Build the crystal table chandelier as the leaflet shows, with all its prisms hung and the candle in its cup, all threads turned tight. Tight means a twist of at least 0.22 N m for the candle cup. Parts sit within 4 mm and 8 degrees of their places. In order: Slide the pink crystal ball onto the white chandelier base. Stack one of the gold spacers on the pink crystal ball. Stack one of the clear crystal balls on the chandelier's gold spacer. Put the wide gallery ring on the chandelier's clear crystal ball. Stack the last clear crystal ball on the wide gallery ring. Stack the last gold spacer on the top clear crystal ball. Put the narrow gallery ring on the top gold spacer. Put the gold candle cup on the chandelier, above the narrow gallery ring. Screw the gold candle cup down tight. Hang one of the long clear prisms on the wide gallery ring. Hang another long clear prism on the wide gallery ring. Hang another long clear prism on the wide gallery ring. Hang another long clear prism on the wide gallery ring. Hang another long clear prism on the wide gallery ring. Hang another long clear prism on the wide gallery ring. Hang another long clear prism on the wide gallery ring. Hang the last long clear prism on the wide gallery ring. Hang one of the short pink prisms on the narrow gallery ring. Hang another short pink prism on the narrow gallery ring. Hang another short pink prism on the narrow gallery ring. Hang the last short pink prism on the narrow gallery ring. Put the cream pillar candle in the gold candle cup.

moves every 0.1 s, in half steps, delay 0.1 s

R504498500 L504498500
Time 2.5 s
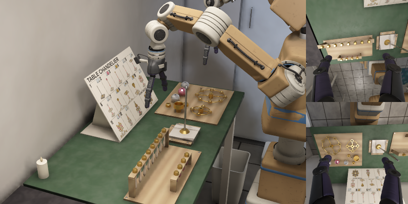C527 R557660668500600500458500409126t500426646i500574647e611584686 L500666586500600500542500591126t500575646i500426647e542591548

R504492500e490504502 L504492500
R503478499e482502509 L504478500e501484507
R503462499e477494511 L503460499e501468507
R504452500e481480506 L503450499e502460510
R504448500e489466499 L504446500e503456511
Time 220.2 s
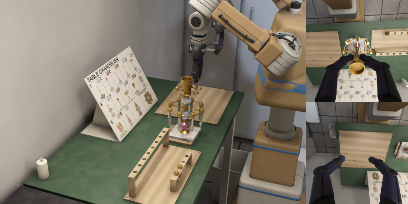C527 R572669716500600500465500406060t500461646i500538647e615580745 L540669628501600500464500407013t500514646i500485647e540580576

L500528496e494512504
L502532496
L503534499
L503528499
L503522499t500494498i500510497
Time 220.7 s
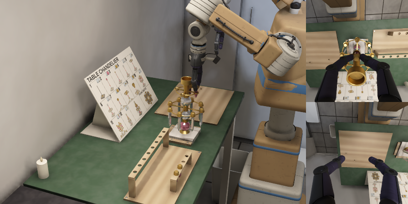C527 R572669716500600500465500406060t500461646i500538647e615580745 L539677628501600500464501407013t500514646i500485647e538583578

Lt500498499i500504499
Lt500501500i500499500
Lt500503500i500497500
Lt500504500i500494500
Lt500507500i500492500
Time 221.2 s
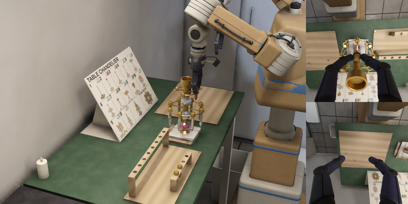C527 R572669716500600500465500406060t500461646i500538647e615580745 L540680628500600501464501407019t500518646i500483646e537585578

Lt500505500i500493500
Li500495500
L502498496i500499500
Li500502500
Li500502500
hold
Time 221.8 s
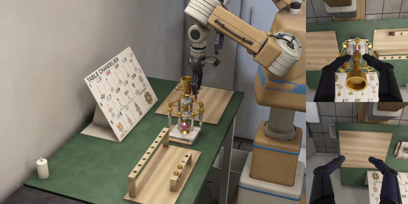C527 R572669716500600500465500406060t500461646i500538647e615580745 L540680628500600501464501407029t500523646i500477647e537585578

hold
L501482498
L503464495500502500500
L504462479500510500500
L505468460500522500500
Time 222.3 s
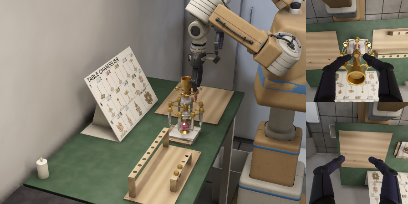C527 R572669716500600500465500406060t500461646i500538647e615580745 L540675628500600501463501407029t500523646i500478647e538583577

L507474429500538500500
L506482404500552500500
L500500394500558500500e505494406
L493516391498562499500
L484534400498558499500
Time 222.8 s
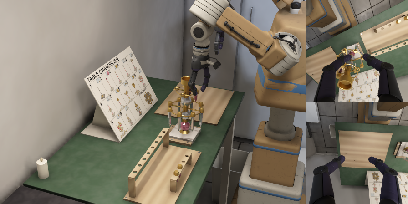C527 R572669716500600500465500406060t500461646i500538647e615580745 L540673603501600501424501435029t500523646i500478647e540580552

L475552409498556499500
L472562414497554501500
L469564415499552502500e493566431
L470564417499552502500
L471566416499552502500e505570433
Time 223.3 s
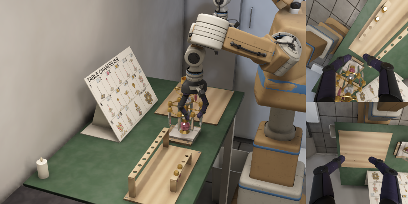C527 R572669716500600500465500406060t500461646i500538647e615580745 L532689580502600500402502479029t500523646i500478647e539595532

L470564417498552504500e512568437
L468564418500552504500e520568438
L469564421499550502500e522562448
L472558427499546502500e522552457
L479542444498536504500e518538469
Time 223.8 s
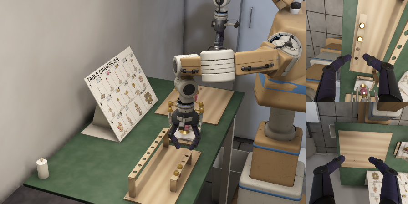C527 R572669716500600500465500406060t500461646i500538647e615580745 L524706560502600500402502521029t500523646i500478647e543610518

L485526463500524504500
L495512484499512502500
hold
L501496503
hold
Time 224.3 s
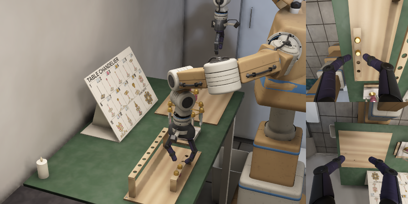C527 R572669716500600500465500406060t500461646i500538647e615580745 L522711553501600499406501535029t500523646i500478647e547616514

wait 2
L503496504
L502494505
hold
L503496504
hold
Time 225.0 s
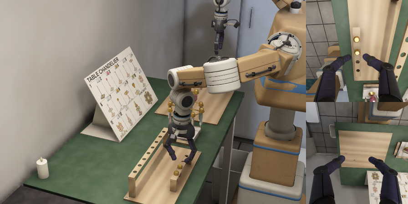C527 R572669716501600500465500406060t500461646i500538647e615580745 L521711553500600499406501535029t500523646i500478647e546615514

hold
L503512499
L503528499e495520502
L503534499e494528504
L503530499t500494500i500506500e494522504
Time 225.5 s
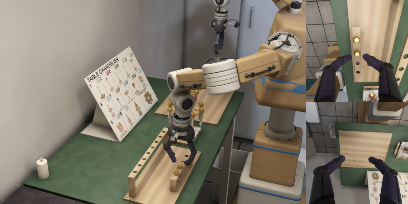C527 R572669716501600500465500406060t500461646i500538647e615580744 L521715553501600499406501535029t500523646i500478647e545619515

L502516501i500510500e494512504
Lt500494500i500505500
Lt500494500i500505500
Lt500495498i500507497
Lt500494497i500509496
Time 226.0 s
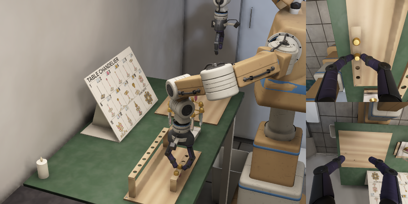C527 R572669716500600500465500406060t500461646i500538647e615580744 L521719553500600500406501535016t500516647i500484647e545620515

L503494499t500493497i500511496
L503482499t500492498
L504464502t500491497i500512496
L504440502i500513496
L503420504500502500500t500490496i500515494
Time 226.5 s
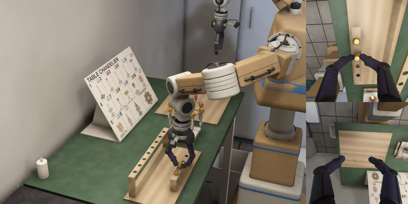C527 R572669716501600500465500406060t500461646i500538647e615580744 L521715553500600500406500535013t500515646i500485646e546619514

L501414507500504500500i500516494
L500418518500510500500t500489495i500517493e497458510
L498434544500522500500t500488495i500518492e477448536
L496444570498536499500t500487495i500519492e462442557
L494452587498546499500t500486494i500520491e455444576
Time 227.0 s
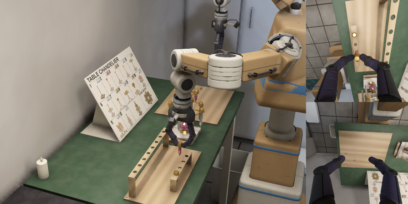C527 R572669716501600500465500406060t500461646i500538647e615580744 L521695557499600500410499543013t500515646i500486646e547610515

L493458593500550500500t500490496i500515494
L494460596501550498500t500492497i500513495
L496458597501550498500e472450589
L494456596502552501500e482448592
L493456597502552501500e487458592
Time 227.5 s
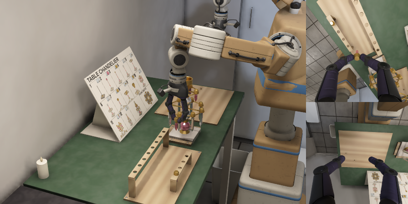C527 R572669716501600500465500406060t500461646i500538647e615580744 L518683584500600499441501581013t500515646i500486646e536594540

L493458597500552500500e489468591
L493458597500552500500e495472594
L493460593503550499500e503474591
L493460593503550499500e509478592
L496458595502552501500
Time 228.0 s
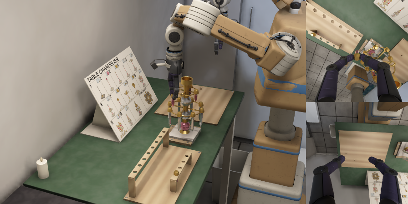C527 R572669716501600500465500406060t500461646i500538647e615580744 L515673611500600500486501599013t500515646i500486646e536585565

L504464594502552501500
L516476591502550501500
L529488580502544501500
L530496556502532501500
L526500533502520501500
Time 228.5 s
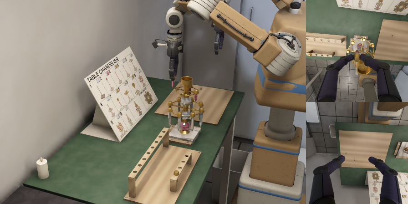C527 R572669716500600500465500406060t500461646i500538647e615580744 L518666635500600500530500595013t500515646i500486646e541583586

L516502513500510500500
hold
hold
hold
hold
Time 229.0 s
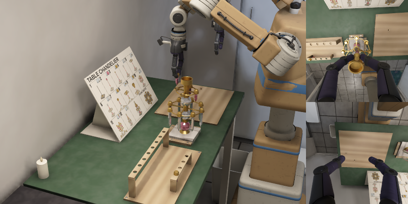C527 R572669716500600500465500406060t500461646i500538647e615580745 L521667638500600500536500593013t500515646i500486646e542583588

hold
hold
L502498492
hold
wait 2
L502510496
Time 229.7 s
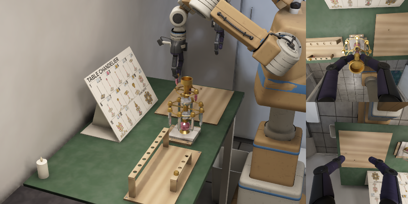C527 R572669716500600500465500406060t500461646i500538647e615580745 L520667637500600500536500593013t500515646i500486646e542583587

L502520496
L502526496
L502528496
L504532497
L504536497502500501500
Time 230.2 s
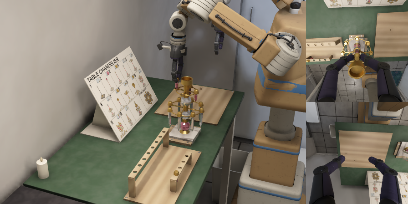C527 R572669716500600500465500406060t500461646i500538647e615580745 L520673637500600499536501593013t500515646i500486646e540586587

L502530496
L500520496t500493498i500510497
L502510496t500498499i500503499
Lt500501500i500499500
Lt500503500i500497500
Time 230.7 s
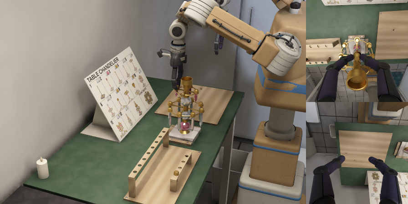C527 R572669716500600500465500406060t500461646i500538647e615580745 L520679637500600500536500593014t500515646i500485647e538590587

Lt500505500i500495500
L502500496t500507500i500493500
Lt500506500i500492501
Lt500502500i500491501
Li500492501
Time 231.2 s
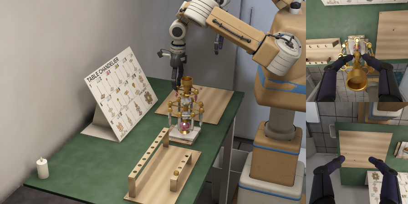C527 R572669716500600500465500406060t500461646i500538647e615580745 L520680637500600500536500593026t500523646i500481646e538590587

hold
Li500495501
Li500501501
Li500503500
L504494497i500504500
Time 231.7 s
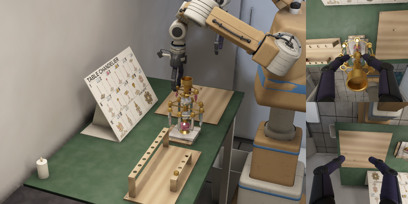C527 R572669716500600500465500406060t500461646i500538647e615580745 L520680637500600500536500593031t500523646i500475647e538590587

L502480496
L500464496500498500500
L486448488500494500500
L472440476500490500500
L466454460500484500500
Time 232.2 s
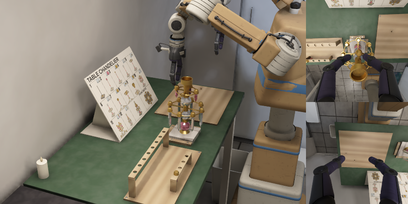C527 R572669716500600500465500406060t500461646i500538647e615580745 L518672636500600500533500594029t500523646i500478647e539587586

L469474446500474500500
L482502426500464500500
L494526407498458499500
L498538398498452499500
L498538398500452500500
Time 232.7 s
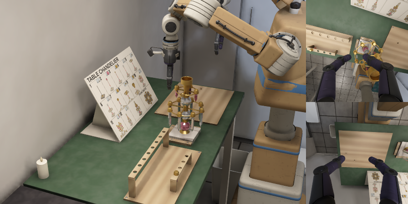C527 R572669716500600500465500406060t500461646i500538647e615580745 L512672615500600500499500600029t500523646i500478647e535587567

L498540398500452500500e489526411
L501540397500452500500e496526415
L503542398500450500500e502530418
L504544401498452499500
L506548404498454499500
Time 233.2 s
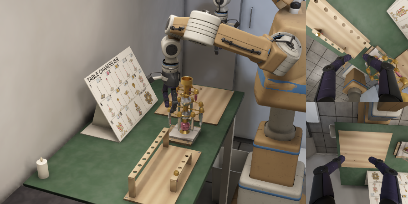C527 R572669716500600500465500406060t500461646i500538647e615580745 L512683590500600501459500591029t500523646i500478647e534592547

L510550406499454502500
L514554406499454502500
L515552409498456499500
L515556409498456499500
L515556409500456500500
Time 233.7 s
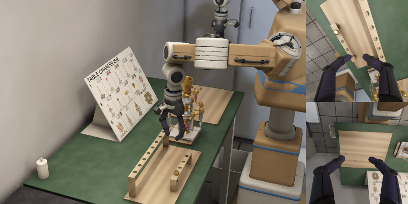C527 R572669716500600500465500406060t500461646i500538647e615580745 L515699562500600500422500563029t500523646i500478647e541606522

L514552415499460502500
L514548420499462502500e536548451
L513536439497470501500e529542461
L508522462499480502500
L505510482
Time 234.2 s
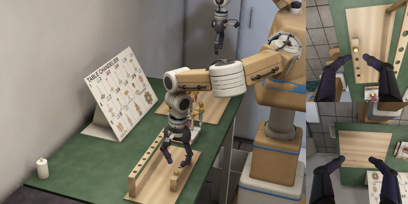C527 R572669716500600500465500406060t500461646i500538647e615580745 L518710545500600500408500538029t500523646i500478647e550616511

L503500495500498500500
hold
hold
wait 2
L504496505
L504496506
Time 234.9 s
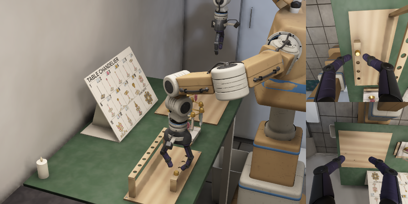C527 R572669716500600500465500406060t500461646i500538647e615580745 L518711543500600500407500536029t500523646i500478647e551617509

L502496505
hold
L504496502
hold
L502500501
L503514499
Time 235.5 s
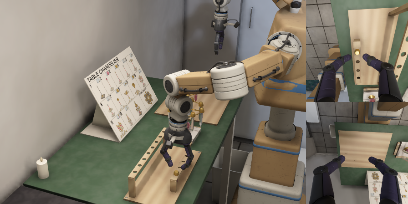C527 R572669716500600500465500406060t500461646i500538647e615580745 L518711544500600500407500536029t500523646i500478647e551617509

L503528499
L503532499
L502526501
L502512501
hold
